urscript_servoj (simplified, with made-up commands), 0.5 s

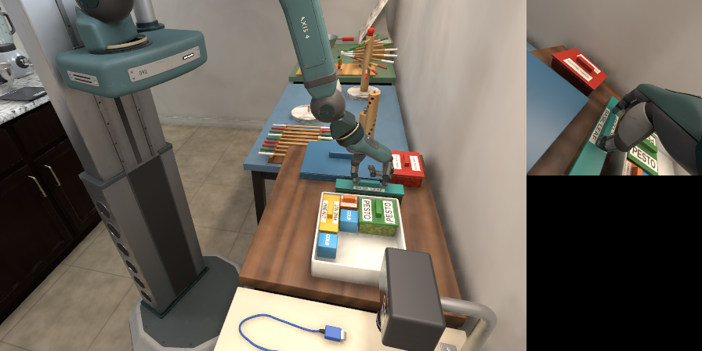R joints -22 68 96 -21 5, 590 233 60, -1 5 -100, 95 31 0, 35, tips 15 13 125, 15 82 126, 6 44 74. Torso joints 881. Base. Camera 746 -420 538, -49 65 -58, 83 56 -7
servoj([-0.3828, 1.1854, 1.6738, -0.3671, 0.0830])
rq_move(163)
set_thumb([0.015, 0.013, 0.125])
set_index([0.015, 0.082, 0.126])
set_middle([0.006, 0.044, 0.074])
set_torso([0.881])
set_base([0.000, 0.000, 0.0000])

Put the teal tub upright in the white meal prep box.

servoj([-0.3807, 1.1935, 1.6698, -0.3724, 0.0815])
rq_move(180)
set_thumb([0.015, 0.018, 0.124])
set_index([0.015, 0.074, 0.125])
set_middle([0.006, 0.044, 0.073])
set_base([0.000, 0.000, -0.0001])
